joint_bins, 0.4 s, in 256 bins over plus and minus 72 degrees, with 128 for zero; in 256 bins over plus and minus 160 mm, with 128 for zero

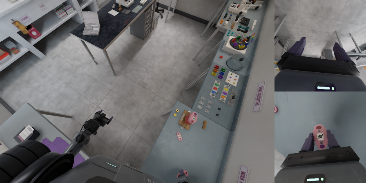R joints 10 66 -123 106 49 -49 -64, 11 -417 86, 24 -24 -94, -72 -70 0, 43. L joints -52 14 0 128 0 -50 1, 227 291 183, 44 5 -90, 19 97 14, 94. Torso joints 657. Base. Camera 212 18 983, 34 11 -93, 32 -95 0

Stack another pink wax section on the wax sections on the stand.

128 128 128 128 128 128 128 91 128 128 128 128 128 128 128 255 128 178 137 123
